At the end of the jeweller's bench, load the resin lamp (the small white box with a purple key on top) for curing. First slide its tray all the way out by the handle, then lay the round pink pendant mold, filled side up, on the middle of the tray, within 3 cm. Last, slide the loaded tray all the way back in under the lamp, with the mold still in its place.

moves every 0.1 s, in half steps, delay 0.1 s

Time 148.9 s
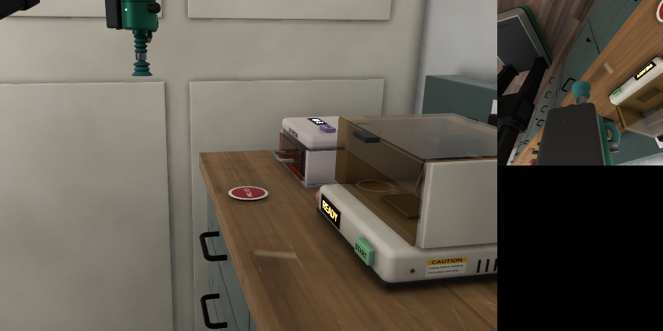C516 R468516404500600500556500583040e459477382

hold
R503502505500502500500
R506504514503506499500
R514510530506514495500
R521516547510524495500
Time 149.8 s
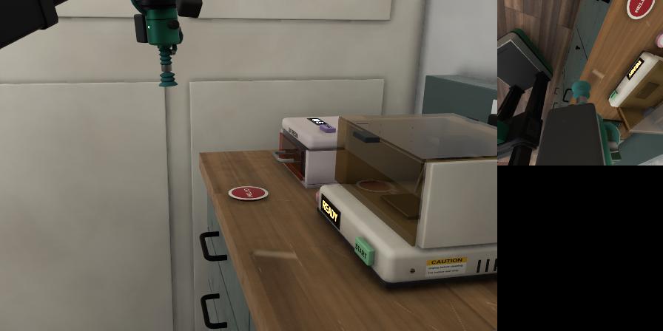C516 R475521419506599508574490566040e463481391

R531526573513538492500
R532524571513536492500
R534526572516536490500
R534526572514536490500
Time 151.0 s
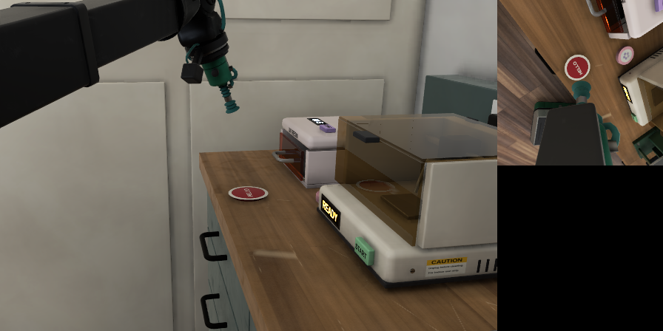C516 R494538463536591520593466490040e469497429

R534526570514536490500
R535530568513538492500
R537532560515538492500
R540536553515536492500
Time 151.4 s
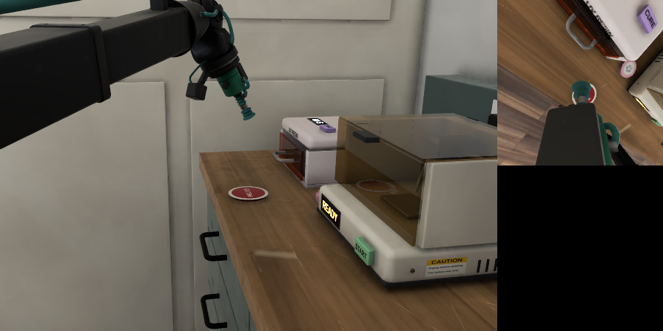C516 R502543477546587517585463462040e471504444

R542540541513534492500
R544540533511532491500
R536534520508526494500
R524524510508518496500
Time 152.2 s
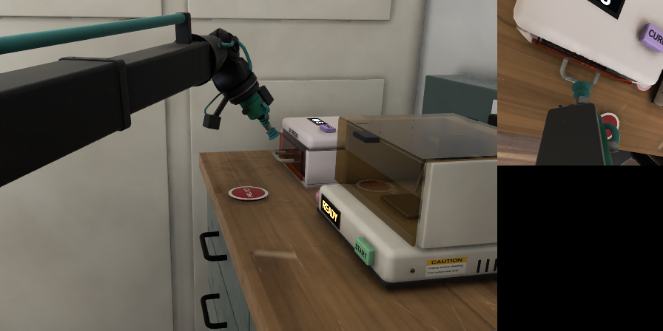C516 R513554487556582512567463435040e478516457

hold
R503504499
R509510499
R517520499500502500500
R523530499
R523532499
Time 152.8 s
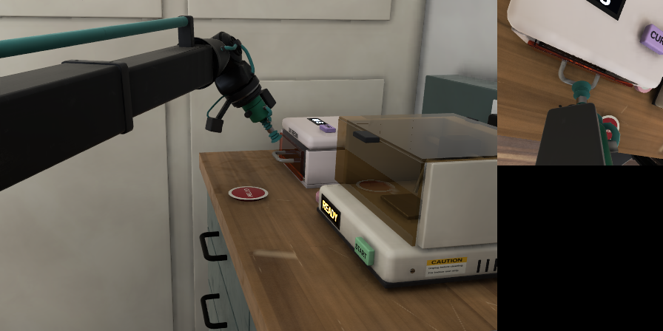C516 R515556486556582511567463435040e479518457

R517526499
R508518501
R504516501
R498512499
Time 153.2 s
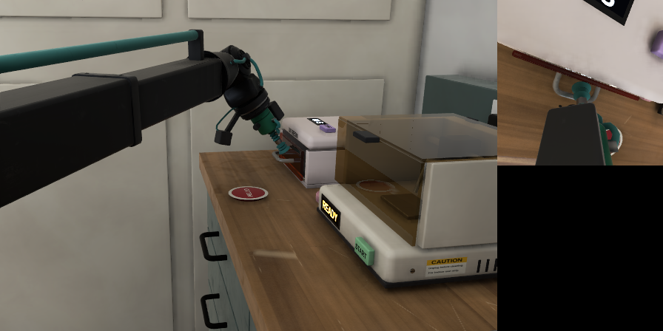C516 R518562486556582511566463435040e482523457

R488506498
R474502496
R462502494
R445500489
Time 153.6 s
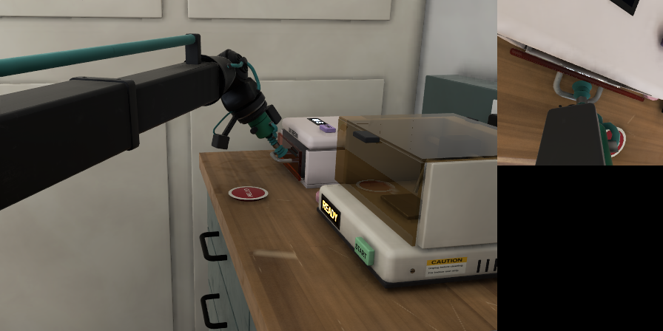C516 R516563486556582511566463435040e480525457

R425500485
R413498483
R407498483
R417500484
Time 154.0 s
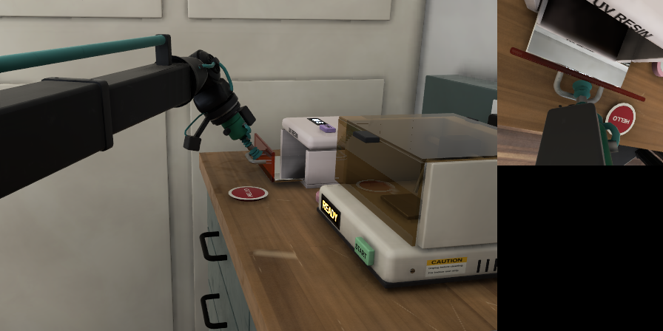C516 R502563483556582511566463435040e468525454

R429500486
R452500491
R472500495
R486500498
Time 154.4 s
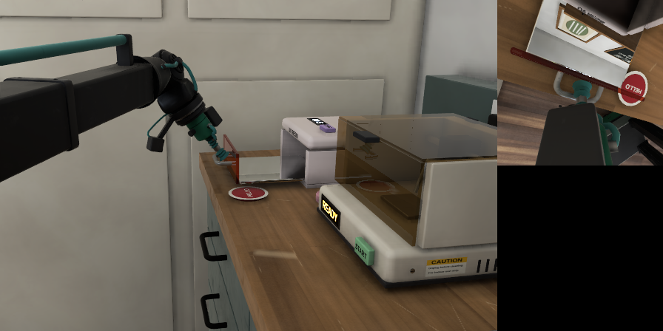C516 R488563480557582511566463435040e455525451

hold
hold
R498498499
R494488498
R492476498499500502500
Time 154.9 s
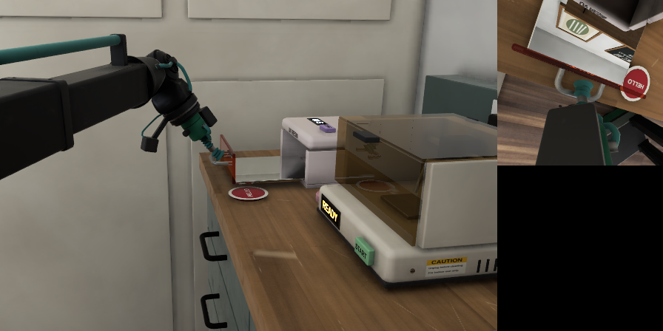C516 R486563480556582511566463435040e453525450

R499454491498500508500
R516444482498500514500
R548454467497500522500
R578478452495500530500
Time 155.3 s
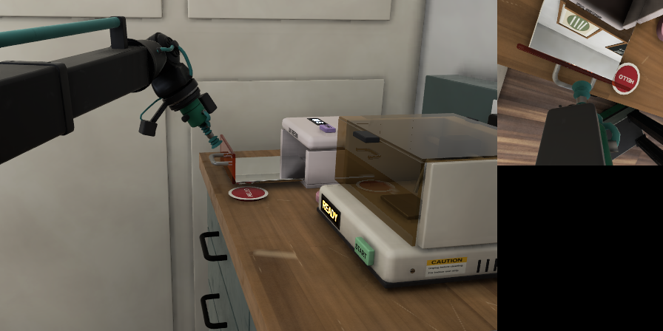C516 R486555478552585510568466435040e455516449

R595494444493500534500
R599502441493500534500
R596504442494500532500
R598506443494500532500
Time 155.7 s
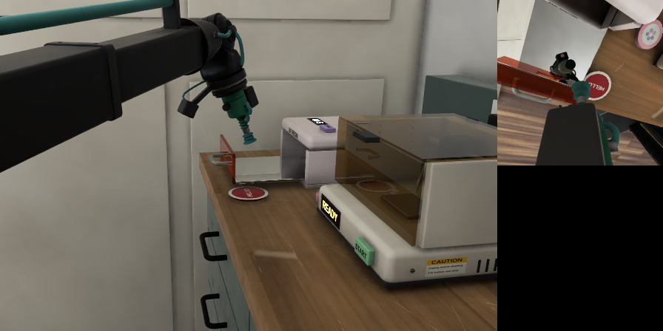C516 R504553468533594507574479436040e479510441

R598506443494500532500
R596506442492500531500
R588514446493500527500
R575524455495500522500
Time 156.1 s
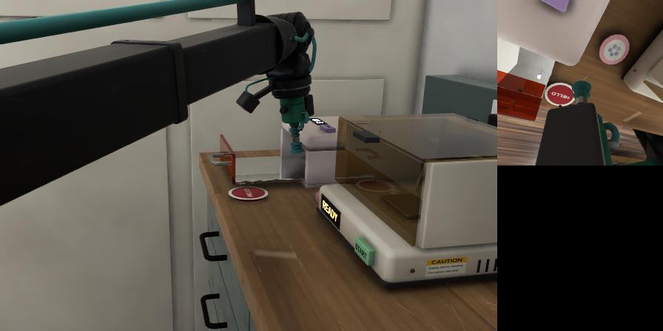C516 R524554456511599502577493437040e506509433

R552528468498500514500
R527524481
R511514493
hold
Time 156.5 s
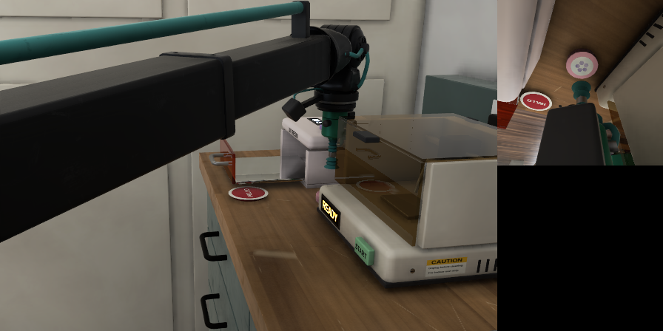C516 R535559449500600500578500437040e522513428

R500500500
hold
hold
R499508502
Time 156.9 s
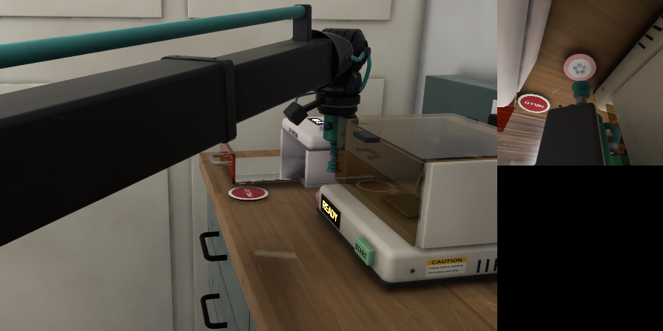C516 R536560449500600500578500437040e522514428

R499518502
R499532502
R500540500500500500460
R500538500
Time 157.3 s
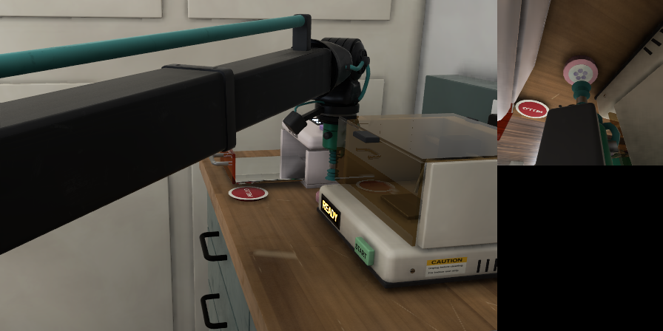C516 R536564449500600500578500437040e522517428

R500530500
R500520500
R500514500
hold
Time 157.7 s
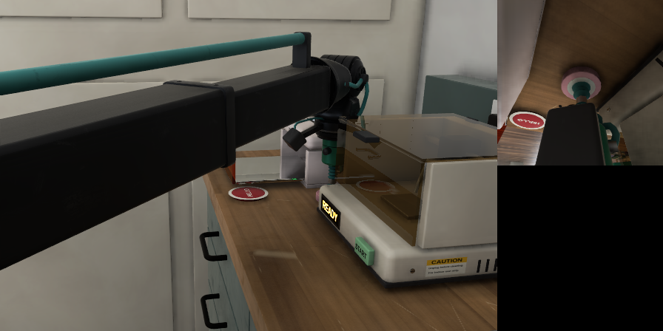C516 R536570449500600500578500437000e522523428

hold
R500492500
R500478500
R492458499
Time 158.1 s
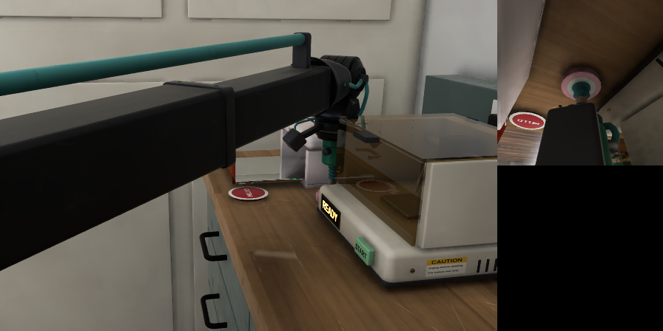C516 R536569449500600500578500437000e522523428

R478446497
R448458492
R420478493
R411492516
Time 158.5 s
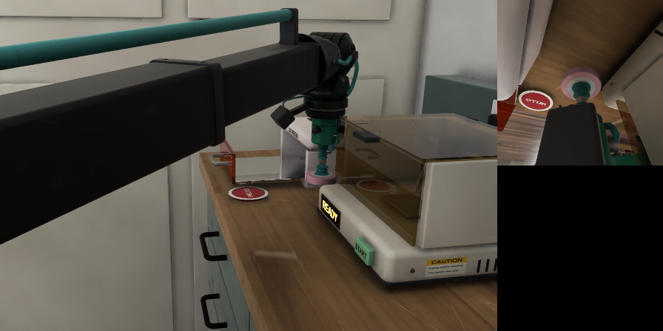C516 R529561448500600500578500437000e518515427

R420496546
R442500576
R460502592
R470500600
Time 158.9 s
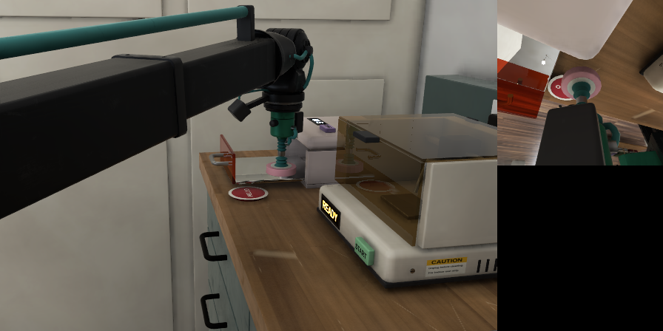C516 R514560459500600500578500437000e503514434

R470500600
R473502592
R477506579
R485510554
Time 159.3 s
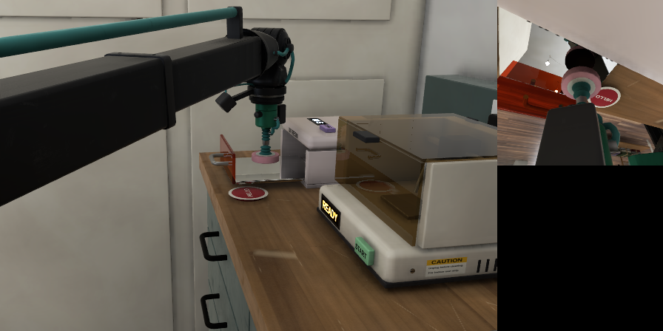C516 R508560478500600500578500437000e498514453

R491512529
R496508511
R499504504
hold
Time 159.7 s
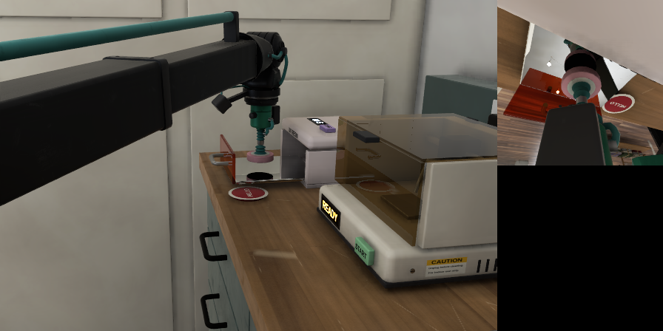C516 R506562484500600500578500437000e496516461

hold
R500506500
R500514500
R500518500
R500518500
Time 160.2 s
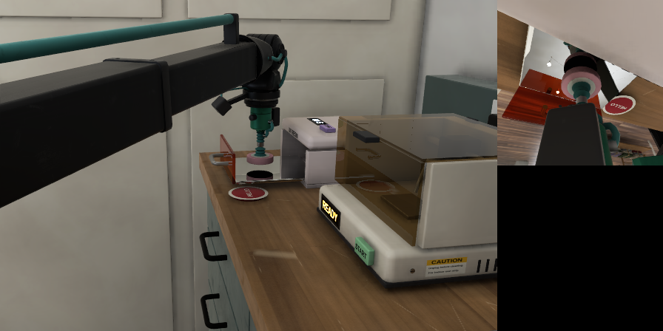C516 R506564484500600500578500437000e496517461

R500514500
R500510500500500500530
hold
hold
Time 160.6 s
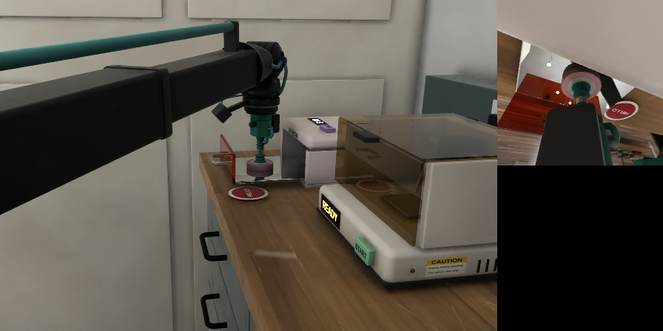C516 R506566484500600500578500437000e496520461

hold
hold
hold
hold
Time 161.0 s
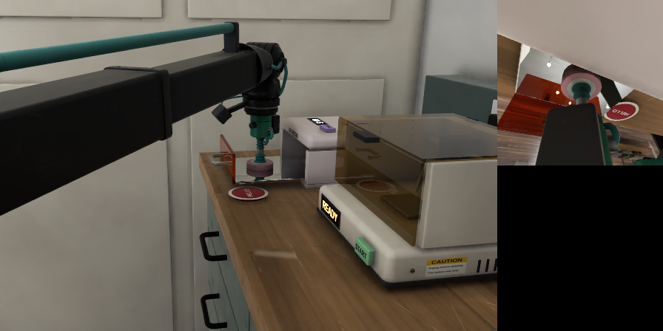C516 R506567484500600500578500437040e496520461

hold
R500488500
R498474499501500498500
R494456498502500488500
R486442498503500478500
R472438495506500468500
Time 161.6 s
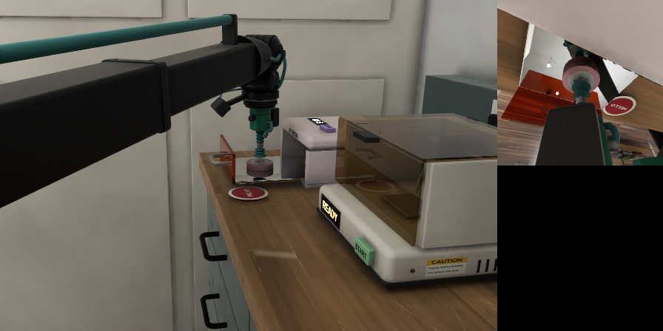C516 R506562484503600501578498437040e495516461

R461442492507500464500
R443462488508500463500
R429480486508500463500
R418494487508500463500
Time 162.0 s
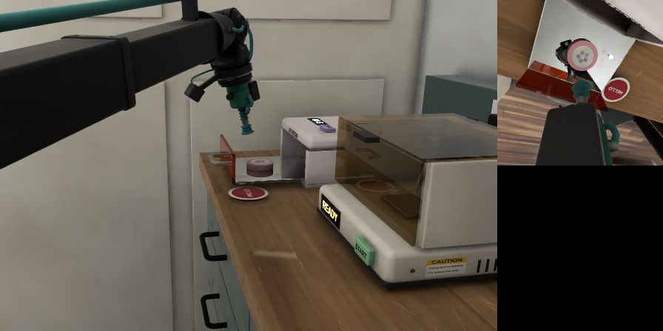C516 R498551482526596505575483437040e478507456

R421504485508500463500
R433520487506500462500
R449536490505500464500
R468550494507500466500
